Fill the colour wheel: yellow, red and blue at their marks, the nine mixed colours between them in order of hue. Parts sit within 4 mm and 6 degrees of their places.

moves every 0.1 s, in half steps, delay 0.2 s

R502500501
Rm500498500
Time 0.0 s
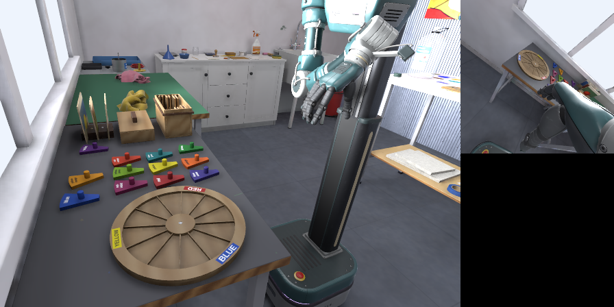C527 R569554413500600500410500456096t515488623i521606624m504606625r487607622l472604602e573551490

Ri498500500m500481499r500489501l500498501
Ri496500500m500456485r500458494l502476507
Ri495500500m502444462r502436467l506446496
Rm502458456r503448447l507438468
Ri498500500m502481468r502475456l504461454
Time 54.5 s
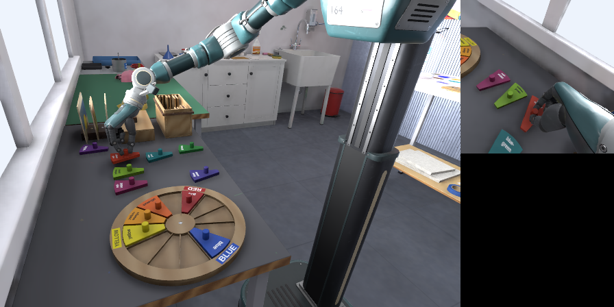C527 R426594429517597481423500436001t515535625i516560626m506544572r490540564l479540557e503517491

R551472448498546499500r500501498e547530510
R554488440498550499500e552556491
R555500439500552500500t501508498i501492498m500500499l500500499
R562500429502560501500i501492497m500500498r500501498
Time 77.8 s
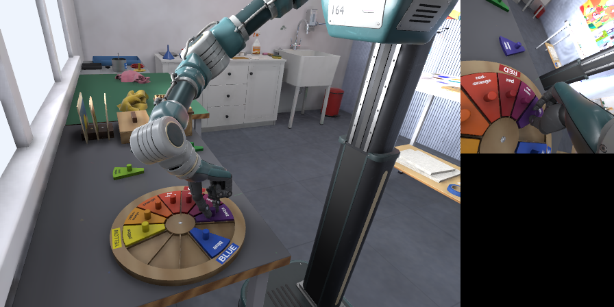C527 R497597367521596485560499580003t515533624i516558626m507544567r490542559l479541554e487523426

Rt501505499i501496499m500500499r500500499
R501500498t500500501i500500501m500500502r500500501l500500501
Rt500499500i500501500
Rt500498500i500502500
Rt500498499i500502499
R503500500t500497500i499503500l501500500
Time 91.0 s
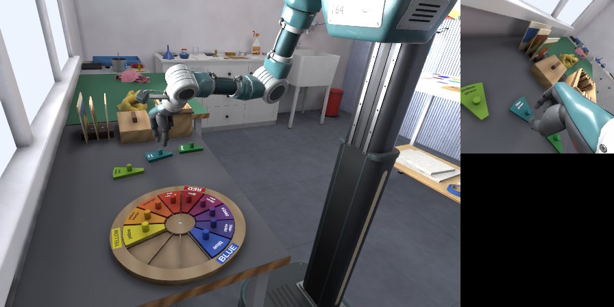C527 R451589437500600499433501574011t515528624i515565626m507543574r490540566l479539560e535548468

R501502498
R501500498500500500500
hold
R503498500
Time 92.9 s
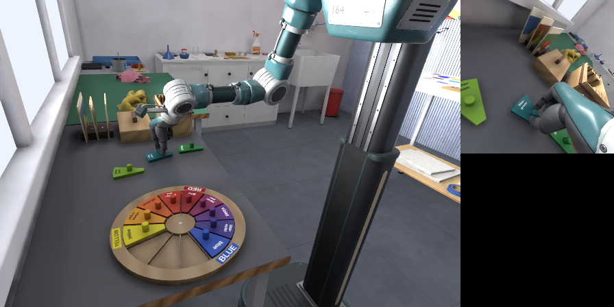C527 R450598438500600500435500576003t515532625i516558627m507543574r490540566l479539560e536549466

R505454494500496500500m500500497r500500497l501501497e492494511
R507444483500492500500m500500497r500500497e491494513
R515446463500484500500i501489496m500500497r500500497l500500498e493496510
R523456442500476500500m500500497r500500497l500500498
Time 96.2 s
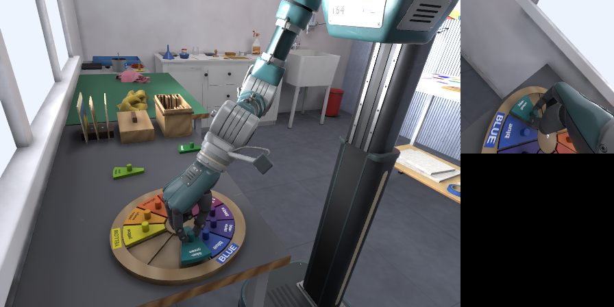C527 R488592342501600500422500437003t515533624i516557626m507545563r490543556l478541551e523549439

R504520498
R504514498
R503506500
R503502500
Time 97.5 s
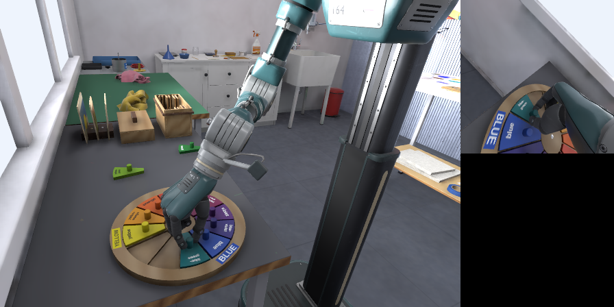C527 R487596342502600499422501437004t515532625i516558626m507545563r490543556l478541551e524550439

Rt500495499i499509499m500499504r500498504l500500502
Rt500497500i498510499r500499504l500499503
Rt500499500i499510499m499499508r500498507l501498506
Ri499507500
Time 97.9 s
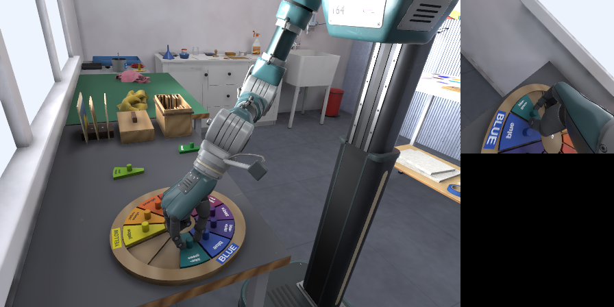C527 R487597342502600499422501437010t515528624i515562625m507544565r490542558l478541552e524550439

R503498500i500500501m500501504r500500504l500500503
Ri500497501m500500502r500500502l500500502
R504492501m500500502r500500502l500500502
R504484501i500497500m500500502
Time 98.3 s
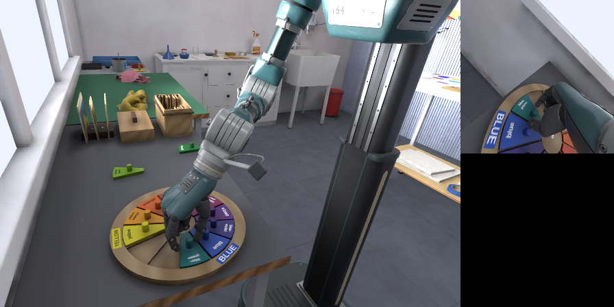C527 R487597342503600499422501437014t515527625i515570625m506544571r490541564l479540557e524550439

R502470504m500500502
R498452509500504500500r500499501
R495448526500510500500
R496460549500516500500e502498534
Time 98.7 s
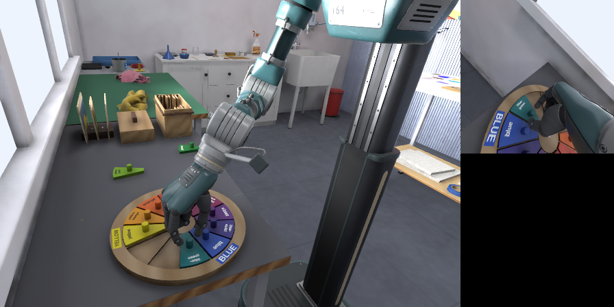C527 R487593343502600499422501438012t515528625i515566626m506543573r490541565l479540559e524550440

R493478580502526501500e512500554
R491490603502534501500
R489498619503540500500
R488502628503542500500
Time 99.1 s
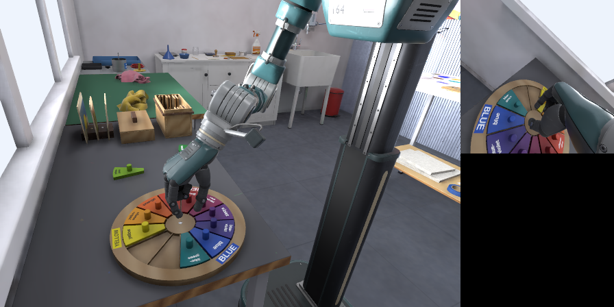C527 R485585355502600498414501449012t515528625i515566626m506543574r490540566l479540559e524549446

R486502634502544501500
R485502635502544501500e537484587
R486500634503544500500e535478583
R486500634503544500500e535474578
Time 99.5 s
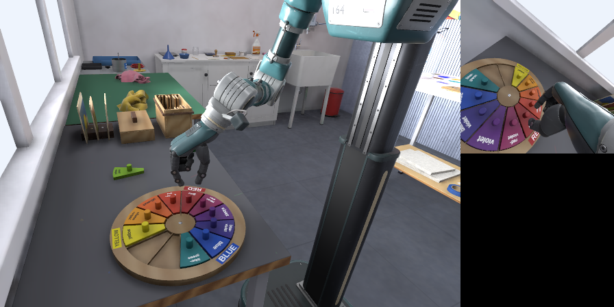C527 R482585381502600498403501476012t515528625i515566626m506543574r490540566l479540559e533549463

R487500635502546501500e540470574
R487500635502546501500e539468571
R487500632502544501500e539464566
R487502632503544500500e536462562
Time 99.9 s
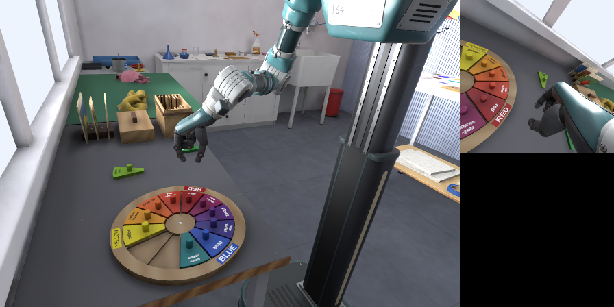C527 R479585408501600498400501507012t515528625i515566626m506543574r490540566l479540559e540544479

R487500629503544500500e534462555
R486500627502542501500e533464549
R489506613503538502500e532470538
R493516594502532501500
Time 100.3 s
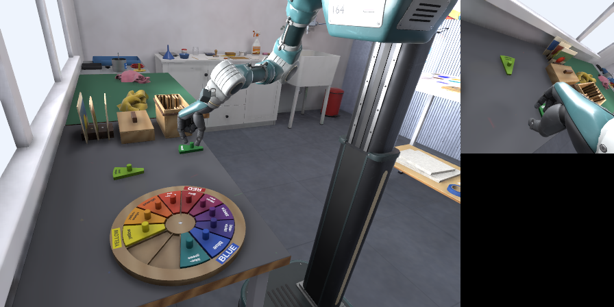C527 R476585435501600499407501537012t515528625i515566626m506543574r490540566l479540559e548536492

R494526565503522500500
R496530539503514500500
R499526519
R501514506
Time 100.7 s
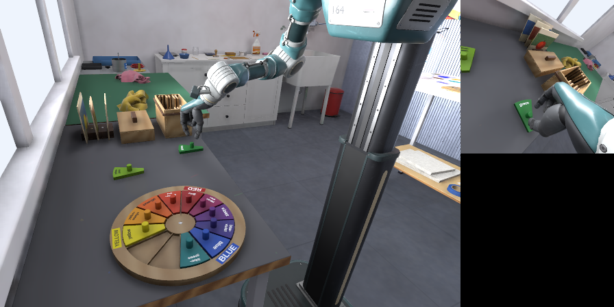C527 R474589452500600500416501555012t515528625i515566626m506543574r490540566l479540559e553532498

R501504498500500500500
hold
hold
hold
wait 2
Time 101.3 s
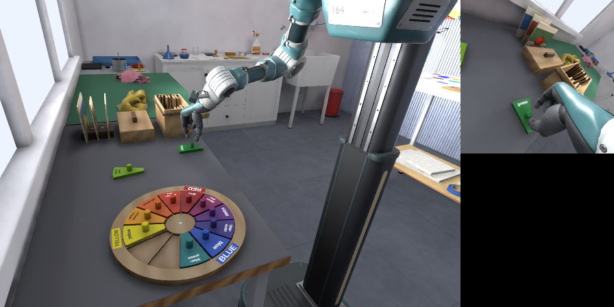C527 R474592454500600500417500556012t515528625i515566626m506543574r490540566l479540559e554532497

R500500497
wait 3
R501506496
R502514494
R501524496
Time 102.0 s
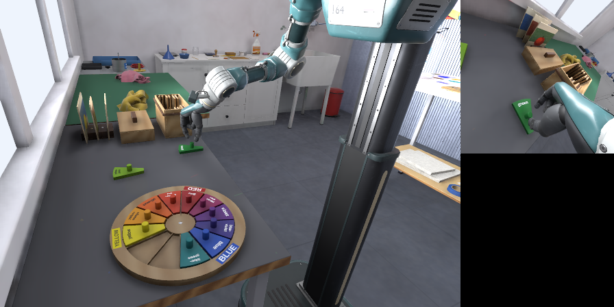C527 R473592454500600500417500556012t515528625i515566626m506543574r490540566l479540559e554532497

R500528497t500503500i500496500
R501526498t501506500i501494500
R501518498t500506500i501493500
Rt500505500i501493500
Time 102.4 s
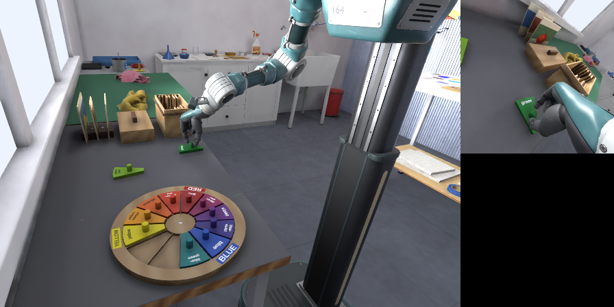C527 R473597453500600500417500556010t515529625i515564626m506543574r490540566l479540559e554534495

Rt500505500i501494500
Rt500500499i501493500
R501500498t500505498i500495498
R501488498t500509497i501491496m500500498r500501498l500500499e496492509
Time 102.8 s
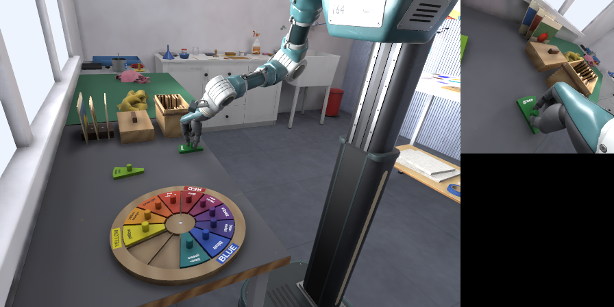C527 R473598453500600500417500556003t515533625i516559627m506543574r490540566l479540559e554534494

R502472497t501512497i501491496m500500497r500500497l501500497e495490514
R503454490499498502500m500500497e492488514
R503446480500494500500m500500497r500500497
R504448458500486500500i502490497m500500497r500500497l500500498
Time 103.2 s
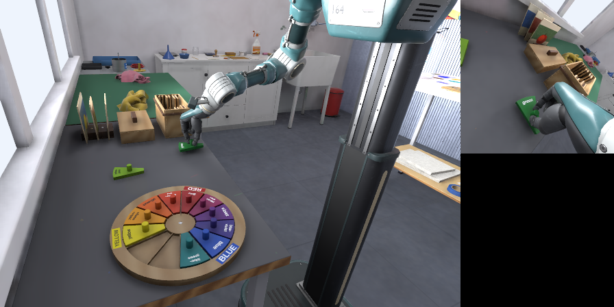C527 R473595453500600500417500556002t515533624i516557626m506543572r490540564l479540557e554533495

R501460434500480500500
R503478405500470500500m500500497r500500497l500500498
R504490386500464500500e460528463
R506498370500458500500m500500497r500501497l500501498e457532454
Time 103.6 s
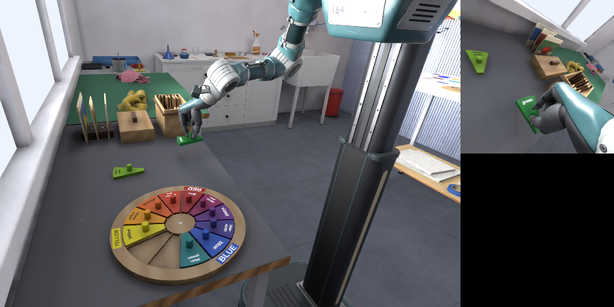C527 R474586444500600500412500547002t515534624i516558626m506544569r490540561l479540555e551533496

R505500365500458500500e456534445
R508500362500456500500m500500497l500501498e455534437
R507498363500456500500r499501498l500501498e454530434
R507498363499456502500e457528431
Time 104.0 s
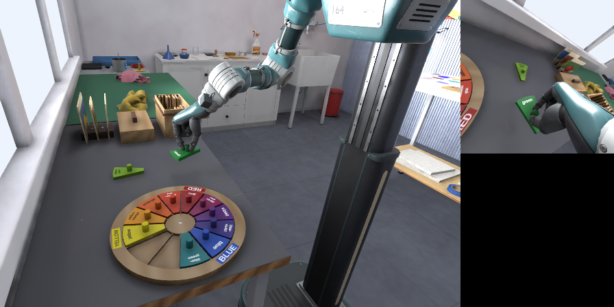C527 R475585418500600500402500520002t515534624i516558626m507544566r491541558l479541553e543540486

R507498363497456500500t502509497m500501499l500501499e455524427
R508500362498456499500m500501499r500502499e454520424
R507498363498456499500e454514421
R507498363499456502500e455510417
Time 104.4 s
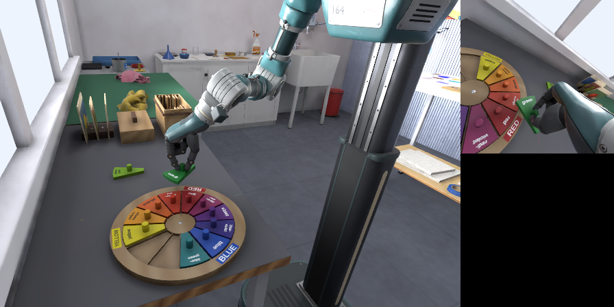C527 R476585390500600500401500490002t515534624i516558626m507544563r490541556l478542551e534546471

R508498364499456502500e455504417
R507498369498458499500
R509498377498460499500
R507502396498466499500
